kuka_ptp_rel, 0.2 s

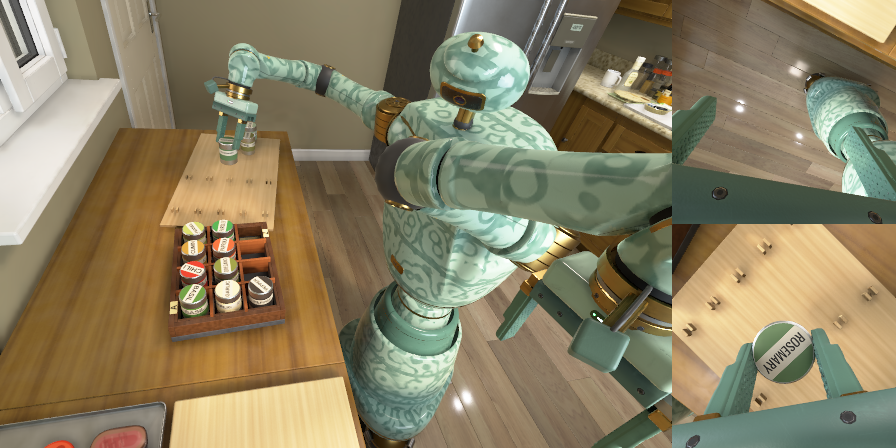R joints 94 81 -67 104 -114 101 -46, 500 -423 163, 30 22 -93, 61 -79 1, 46. L joints 126 -14 64 102 -4 149 18, 348 451 339, 0 0 -100, 0 -100 0, 110. Torso joints 242. Base. Camera 651 509 649, -39 -68 -63, -91 40 13

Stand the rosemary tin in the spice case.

R: PTP_REL {A1 -0.26, A2 -4.10, A3 0.82, A4 5.34, A5 -2.33, A6 0.00, A7 9.06}
R: GRIP(36.4)
